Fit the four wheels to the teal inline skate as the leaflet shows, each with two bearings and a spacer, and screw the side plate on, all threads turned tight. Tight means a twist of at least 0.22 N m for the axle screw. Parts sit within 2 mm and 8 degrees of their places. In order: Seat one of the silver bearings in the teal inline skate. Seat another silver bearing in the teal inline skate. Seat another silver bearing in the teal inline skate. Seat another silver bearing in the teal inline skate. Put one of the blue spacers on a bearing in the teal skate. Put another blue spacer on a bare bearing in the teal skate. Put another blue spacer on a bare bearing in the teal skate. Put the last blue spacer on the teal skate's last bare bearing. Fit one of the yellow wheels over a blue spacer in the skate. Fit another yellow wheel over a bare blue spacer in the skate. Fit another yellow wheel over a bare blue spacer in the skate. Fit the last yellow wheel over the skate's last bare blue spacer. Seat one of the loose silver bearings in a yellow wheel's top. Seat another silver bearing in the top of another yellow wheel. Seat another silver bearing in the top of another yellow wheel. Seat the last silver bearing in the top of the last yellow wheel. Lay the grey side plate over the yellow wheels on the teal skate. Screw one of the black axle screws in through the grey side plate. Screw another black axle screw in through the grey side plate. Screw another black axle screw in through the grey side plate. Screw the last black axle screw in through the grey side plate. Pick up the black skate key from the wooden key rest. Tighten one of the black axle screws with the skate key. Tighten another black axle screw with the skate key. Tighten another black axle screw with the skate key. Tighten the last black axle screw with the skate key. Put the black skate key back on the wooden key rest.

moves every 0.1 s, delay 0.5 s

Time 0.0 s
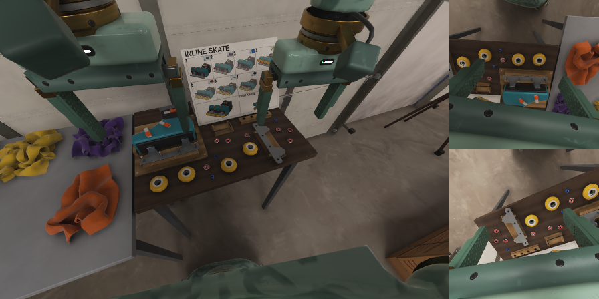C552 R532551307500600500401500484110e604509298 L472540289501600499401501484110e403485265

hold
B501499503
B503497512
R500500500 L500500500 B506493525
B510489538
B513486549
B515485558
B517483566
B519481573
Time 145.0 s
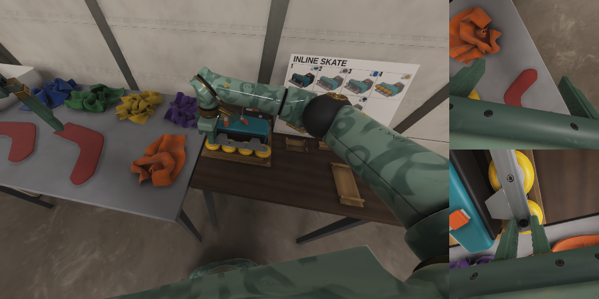C552 R489610344500600500488500401019e555554313 L410552294501600500419501441110e370510236

R500499500500441499500
R500499500500441500500
R501499499500440500500e501494501
R501499500500440500500
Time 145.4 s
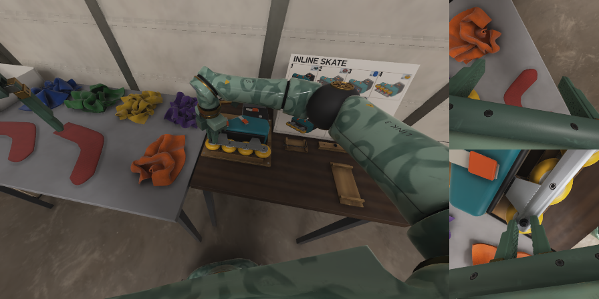C552 R489610344500600500569500428019e556549314 L410552294501600500419501441110e370510236

R500500500500441500500
R500499500499441500500
R500499500499440500500
R500499500500440499500
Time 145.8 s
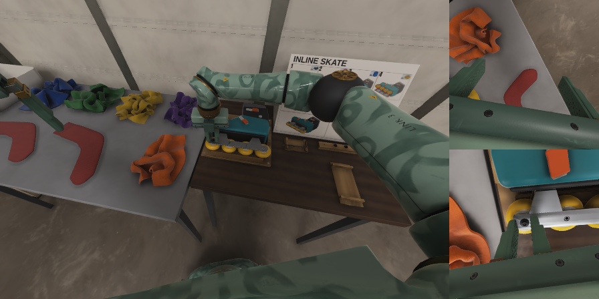C552 R489610344500600500600500506019e555544315 L410552294501600500419501441110e370510236

R500499499500440500500
R500499499500440500500
R500499500500441500500
R500499500500441499500
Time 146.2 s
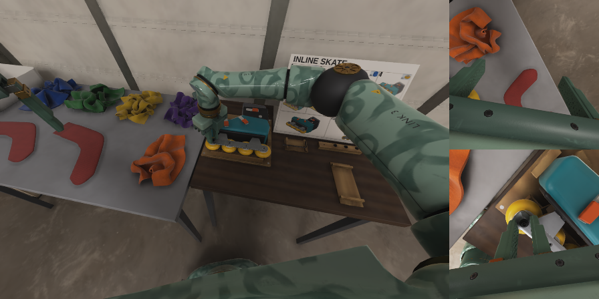C552 R489610344500600500560500580019e555541315 L410552294501600500419501441110e370510236

R500499499499441499500
R500499499499441499500
R500500500499440500500
R500500500500453500500
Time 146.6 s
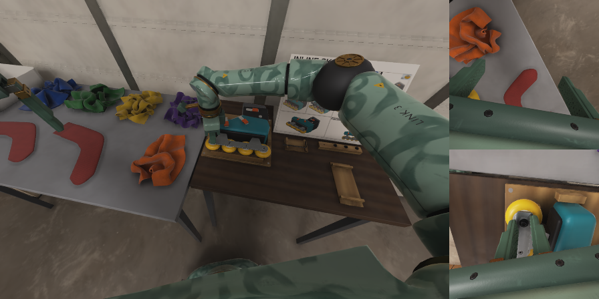C552 R489610344500600500476499597019e554537315 L410552294501600500419501441110e370510236

R501499500500477500500
hold
hold
hold
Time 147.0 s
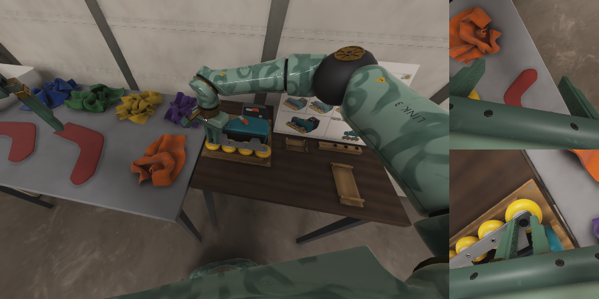C552 R489610344500600500411500545019e553534315 L410552294501600500419501441110e370510236

R500500499500500500481
hold
hold
hold
R500499500500513500500
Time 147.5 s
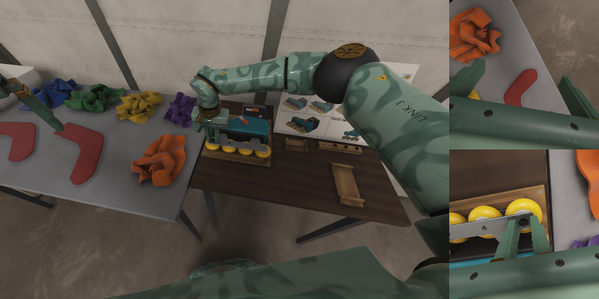C552 R489610344500600500401500515019e553533315 L410552294501600500419501441110e370510236

R500499500500536500500e502506500
R500500500501554500500
R501500499501559501500
R501500499501560501500
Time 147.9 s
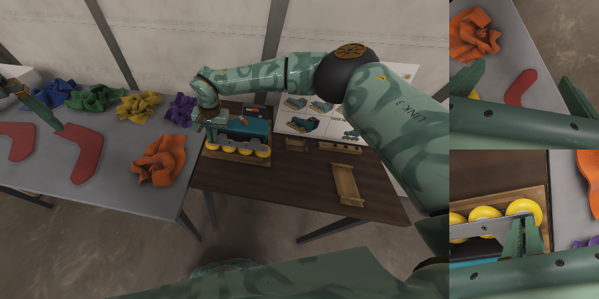C552 R489610344500600500401500515006e553533315 L410552294501600500419501441110e370510236

R501500499500560501500
R500500499500559500500
R500500499500559500500
R500500499501560500500
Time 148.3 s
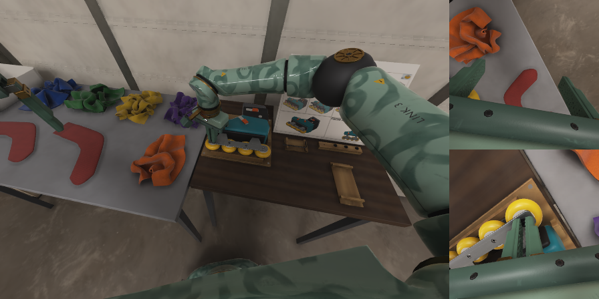C552 R489610344500600500424500565006e553535315 L410552294501600500419501441110e370510236

R500500499501559501500
R500500499500559501500
R500500499500559501500e502512499
R500500499500560500500
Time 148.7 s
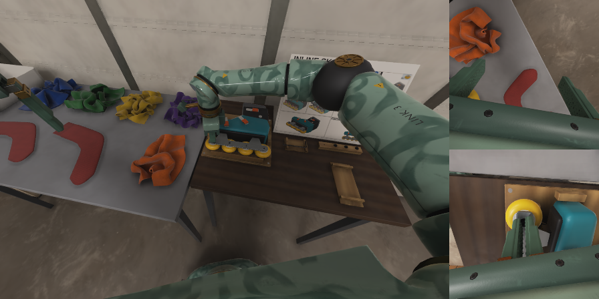C552 R489610344500600500501500600006e554537315 L410552294501600500419501441110e370510236

R500500499501559500500
R500500499501560500500
R500501499500559501500
R500501499500559501500
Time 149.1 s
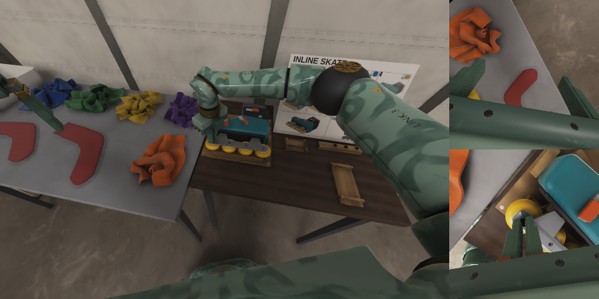C552 R489610344500600500577500564006e555540315 L410552294501600500419501441110e370510236

R500501499500560500500
R500501499500560500500
R500501499501559501500
R500501499501559501500e500515498
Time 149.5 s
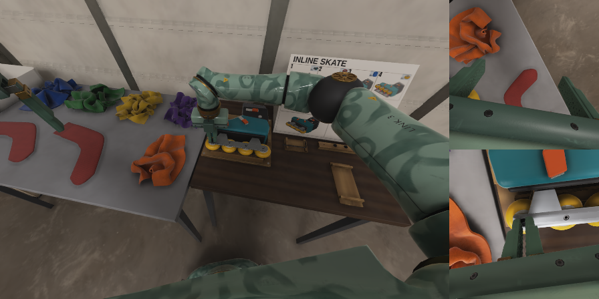C552 R489610344500600500598500482006e555545315 L410553294501600500419501441110e370510236

R500501499500559501500
R500501499500559501500
R500501499500559500500
R500501499500546500500
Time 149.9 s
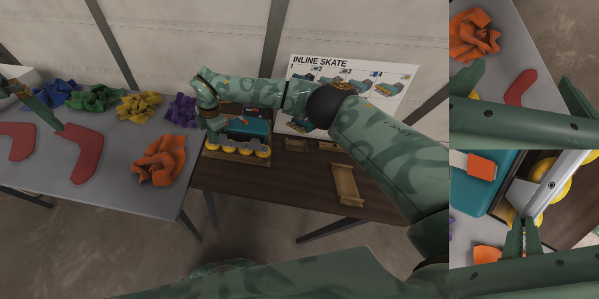C552 R489610344500600500549500413006e555549314 L410553294501600500419501441110e370510236

R500501499500523501500
R500501499500506501500
hold
hold
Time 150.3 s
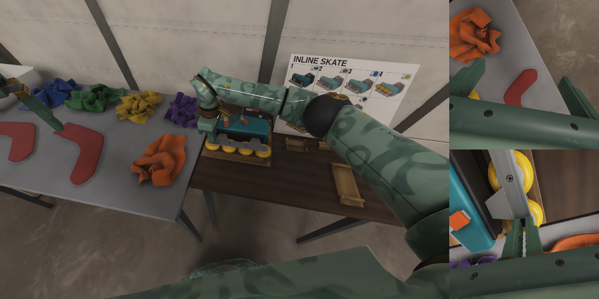C552 R489610344500600500465500406006e556554313 L410552294501600500419501441110e370510236

R500501499500500500513
hold
R500501500500499500500
hold
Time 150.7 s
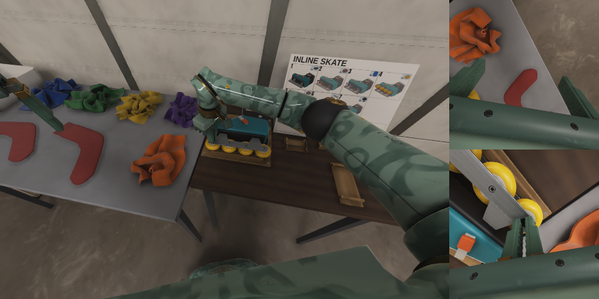C552 R489610344500600500438500422006e555556313 L410552294501600500419501441110e370510236

R500499500500486500500
R500499499500464500500
R500499500500447499500
R500499500500441499500
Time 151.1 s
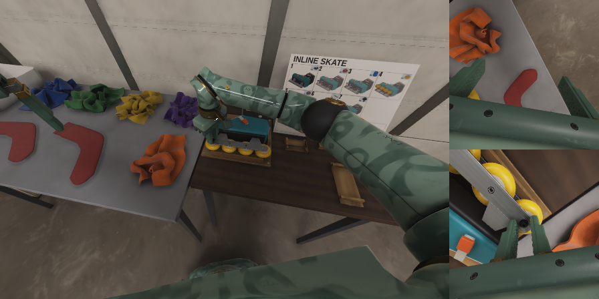C552 R489610343500600500437500422019e555556312 L410552294501600500419501441110e370510236

R500499500499440500500
R501499500499441500500
R501499500499441500500
R500499499500441500500
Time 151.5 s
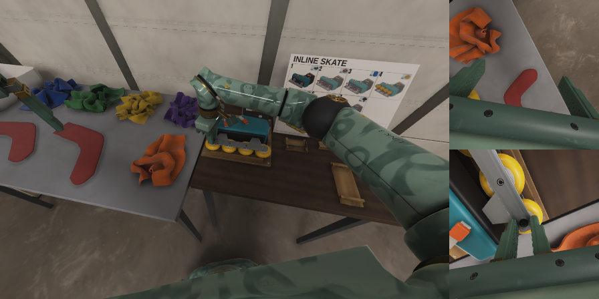C552 R489610344500600500467500406019e555555313 L410552294501600500419501441110e370510236

R500499499500440500500e500493501
R500499500500441499500
R500499500500441499500
R500499499500441500500
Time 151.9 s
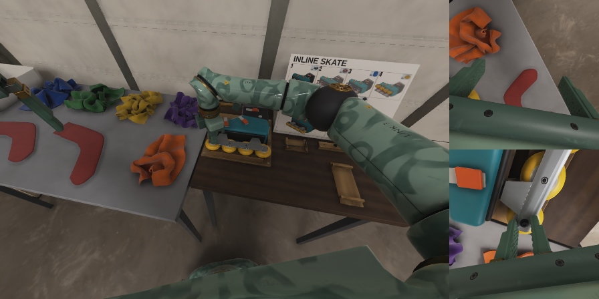C552 R489610344500600500551500414019e556549314 L410552294501600500419501441110e370510236

R500500499499440500500
R501499500499441500500
R500499500499441500500
R500499500500441500500
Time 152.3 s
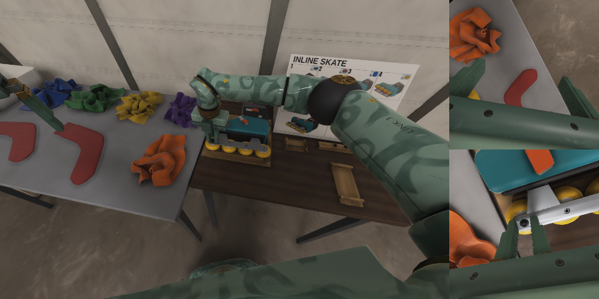C552 R489611344500600500599500484019e555546315 L410552294501600500419501441110e370510236

R500500499500440500500
R500499499500441500500
R500499500500441499500
R500499500500440499500
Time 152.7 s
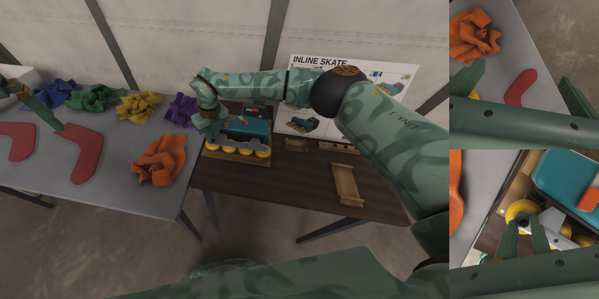C552 R489611344500600500575500566019e555541315 L410553294501600500419501441110e370510236

R500499499499441499500
R501499499499441500500
R501499500499441500500
R501500500500441500500
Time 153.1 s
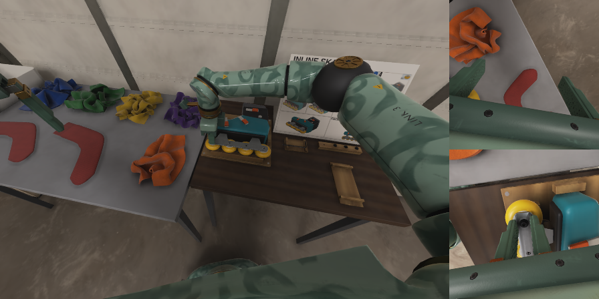C552 R489611344500600500498500600019e554538315 L410552294501600500419501441110e370510236

R500499500500453500500e498500501
R500499500500476500500
hold
hold
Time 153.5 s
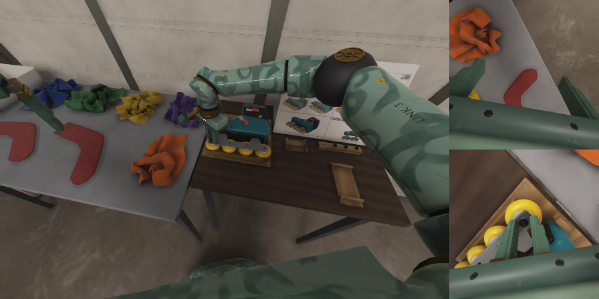C552 R489610344500600500422500563019e554535315 L410553294501600500419501441110e370510236

R500500499500500499481
hold
R500499500500500500500
hold
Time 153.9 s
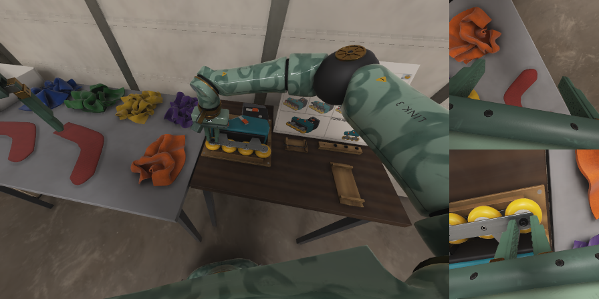C552 R489610344499600500401499515019e554534315 L410552294501600500419501441110e370510236

R500500500500504500500
R500500500500525500500
R501500499501547501500
R501500499501557501500
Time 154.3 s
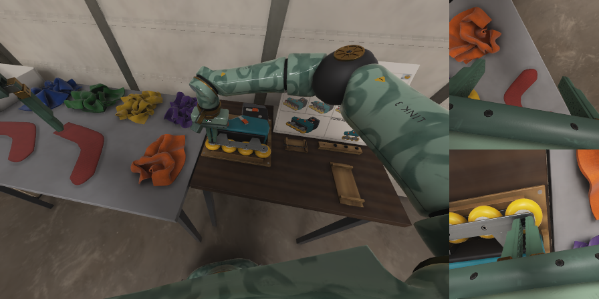C552 R489610344500600500401500514006e553534315 L410552294501600500419501441110e370510236

R501500499500559501500
R500500499500560500500
R500500499500559500500
R500500499501559500500
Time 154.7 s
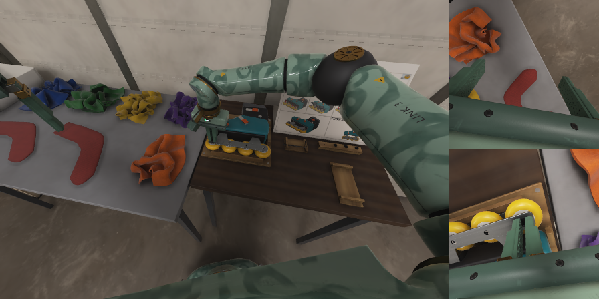C552 R489610344500600500407500538006e553534315 L410552294501600500419501441110e370510236

R500500499501560501500
R500500499501560501500
R500500499500559501500e502511500
R500500499500559500500
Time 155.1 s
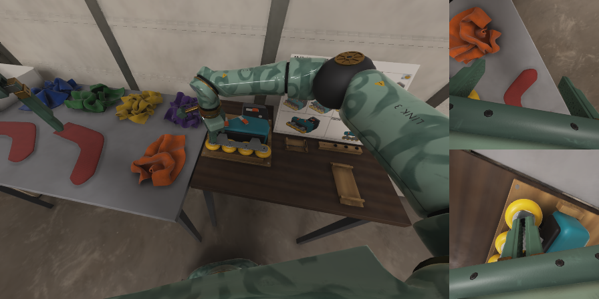C552 R489610343500600500468500595006e554536315 L410552294501600500419501441110e370510236

R500500499501559500500
R500501499501560500500
R500501499501560501500
R500501500500560501500
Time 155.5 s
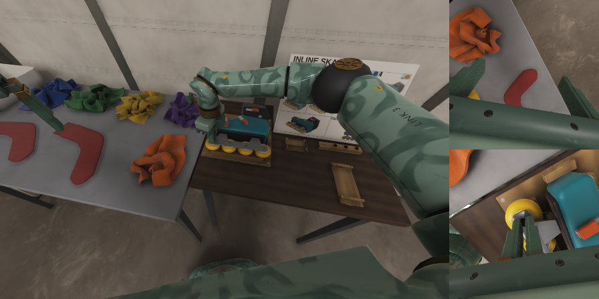C552 R489610343500600500553500585006e555539315 L410552294501600500419501441110e370510236

R500501500500559501500
R500501500500560500500
R500501499501559500500e500514498
R500501499501560500500
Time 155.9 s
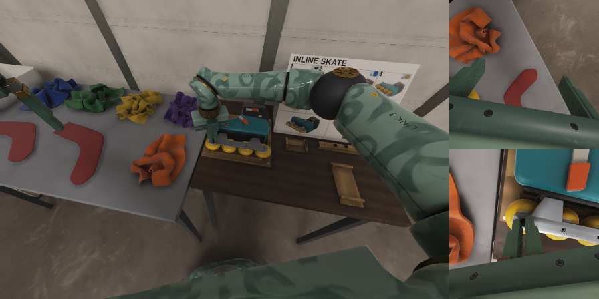C552 R489610343501600500599499515006e555543315 L410552294501600500419501441110e370510236

R501501499500560501500
R500501500500560501500
R500501500500559500500
R500501500501560500500
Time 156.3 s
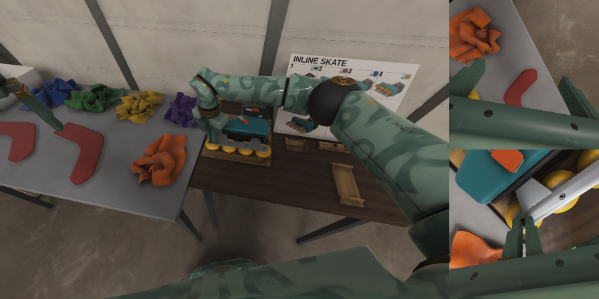C552 R489610343501600500575500434006e555546315 L410552294501600500419501441110e370510236

R500501499501555501500
R500501499500535501500
R500501499500513501500
R500501499500502500500
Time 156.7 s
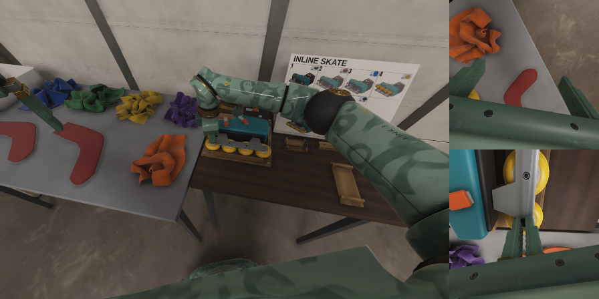C552 R489610344500600500497500400006e556552314 L410552294501600500419501441110e370510236

hold
R500501499500499500520
hold
hold
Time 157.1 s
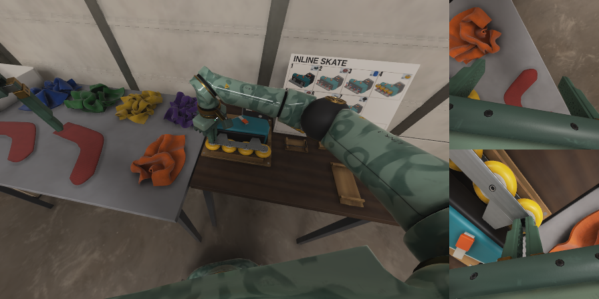C552 R489610344500600500438500421006e555556313 L410552294501600500419501441110e370510236

R500500500500500500500
R501497500
R503484500
R508472500500497500500
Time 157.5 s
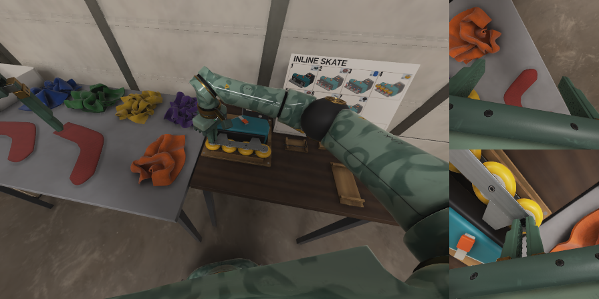C552 R489610343500600500438500422023e555556313 L410552294501600500419501441110e370510236

R527473500499488500500
R548481500499478500500
R561492501499471500500
R566500501499466500500
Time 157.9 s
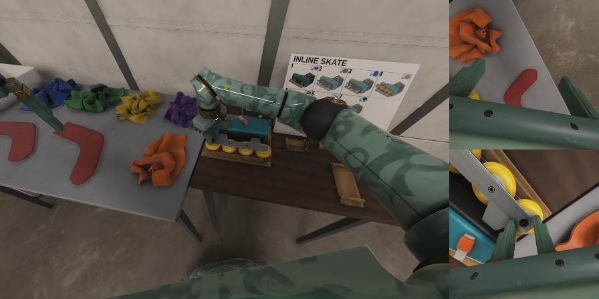C552 R489610343500600500438500422026e555556312 L410552294501600500419501441110e370510235

R565503501499463499500
R566504501499460499500
R566504501499458499500
R567504501499457500500
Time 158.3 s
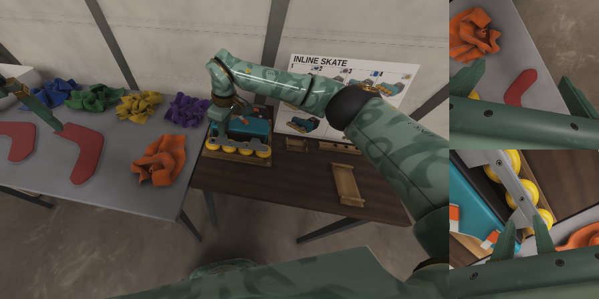C552 R503600344500600500456500410026e567550314 L410552294501600500419501441110e370510235

R565503501499456500500
R565504501500456499500
R566504501500455499500
R565504500499456500500
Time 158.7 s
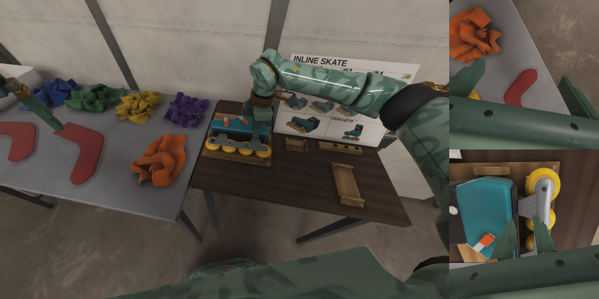C552 R531601345500600500510500401026e591546309 L410552294501600500419501441110e370510235

R566503501499456500500
R565503501500458499500
R565504501500461499500
R563505501500463500500
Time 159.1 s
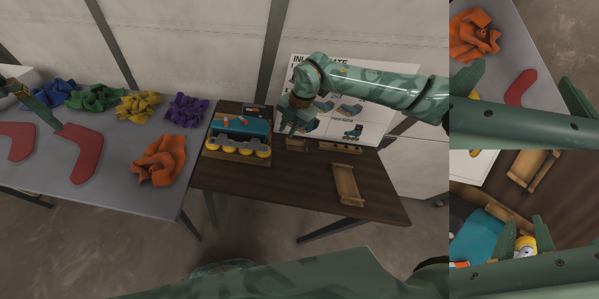C552 R558603346500600500568500427026e610541298 L410552294501600500419501441110e370510235

R560512501500466500500
R552521501500471499500
R533527501500480499500
R513527500500489500500
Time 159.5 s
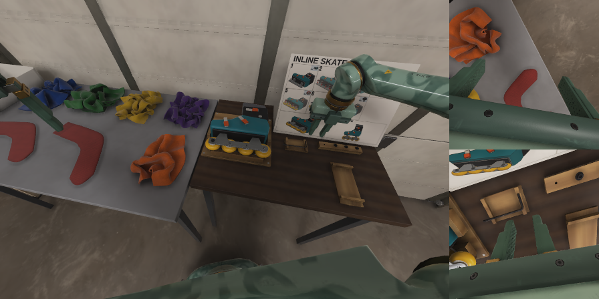C552 R586605347500600500598500481026e622538286 L410552294501600500419501441110e370510235

R502517500501495500500
hold
hold
hold
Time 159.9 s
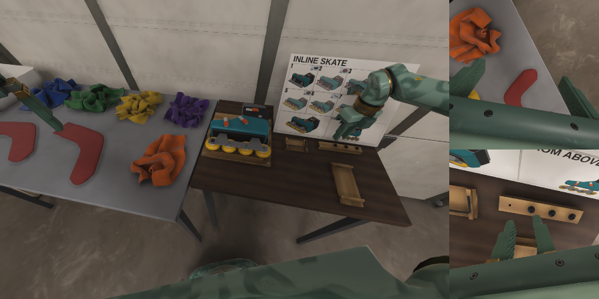C552 R610611347500600500597500526026e627539279 L410552294501600500419501441110e369510236

hold
hold
R499504500
R499508501
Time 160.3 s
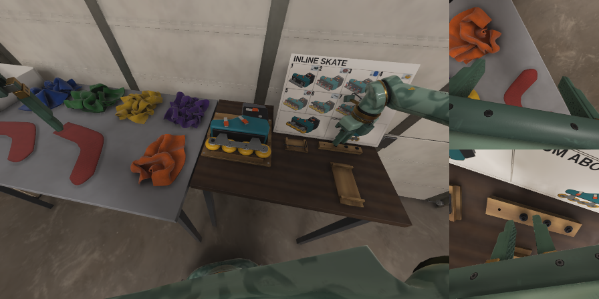C552 R611618347500600500595500533026e627541279 L410552294501600500419501441110e370510236

R500510501
R500508500
hold
hold
hold
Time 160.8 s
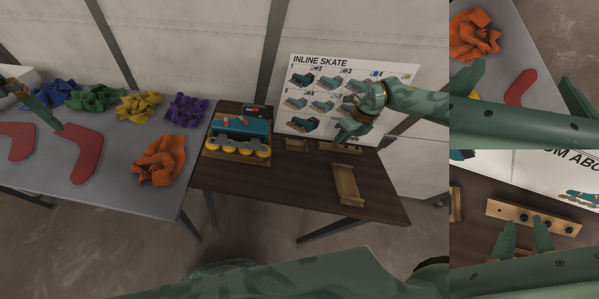C552 R611619348500600500595500532026e627541279 L410552294501600500419501441110e370510236

R500500500
R500500500500500500474
hold
hold
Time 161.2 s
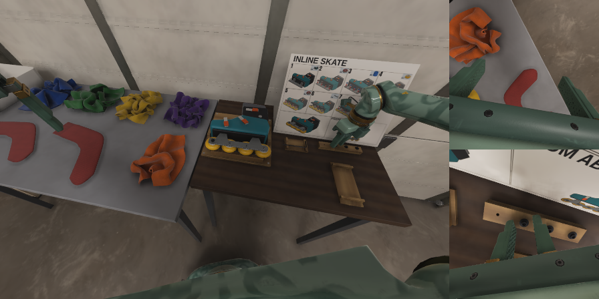C552 R611621348500600500595500532026e626543280 L410552294501600500419501441110e370510236

hold
hold
hold
R500493499
R498486499500499500500
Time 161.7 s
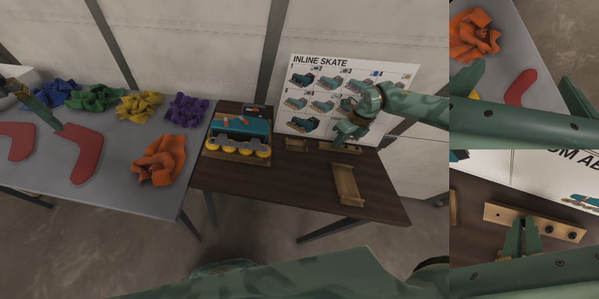C552 R611622348500600500595500532006e626543280 L410552294501600500419501441110e370510236

R487482499500494500500
R472482498500485500500
R453482498500471500500
R440484497499459500500
R435485496499450500500
R437486496499447500500e482491523
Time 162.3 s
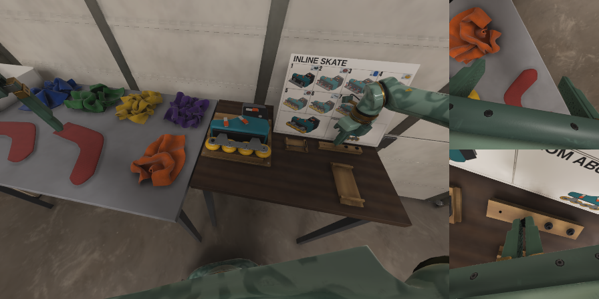C552 R610618348500600500594500534006e627542280 L410552294501600500419501441110e370510236

R441487497499446500500e479489525
R443487497500446500500
R445488497500446500500
R446487497499446500500
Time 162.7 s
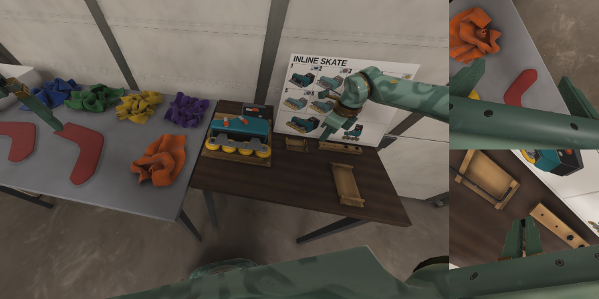C552 R589611347500600500568500573006e625539283 L410552294501600500419500441110e370510236

R446488497499446500500
R446488497500447501500
R445487497500446501500
R444487497499446500500
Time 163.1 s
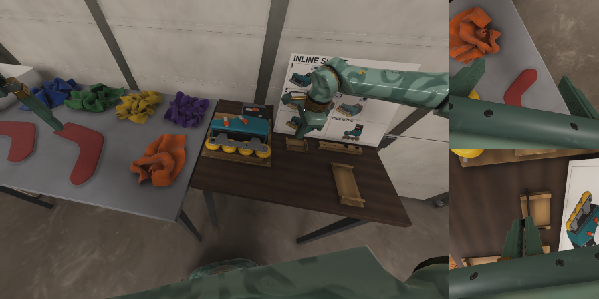C552 R564605345501600501495499600006e616535293 L410552294501600500419500441110e370509235

R441486497500447500500
R439488496500447500500
R439497496500449500500
R444510497500454500500
